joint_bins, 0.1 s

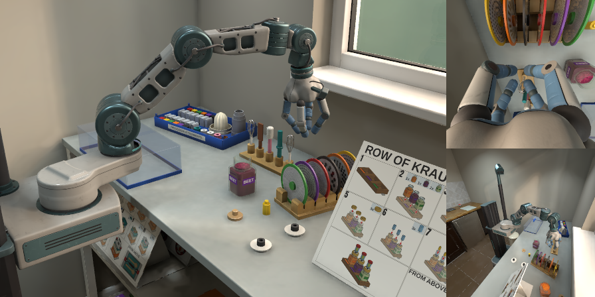R joints -11 36 40 56 -8 75 -141, 704 -172 182, 14 -3 -99, -55 83 -10, 25, tips 0 -22 157, 22 0 158, 0 22 157, -22 0 157. Torso joints 588. Base. Camera -302 -1128 701, 55 74 -39, 80 -60 -1

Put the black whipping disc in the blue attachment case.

140 121 136 116 127 135 123 41 128 128 128 128 128 128 128 128 128 128 128 128 128 128 128 128
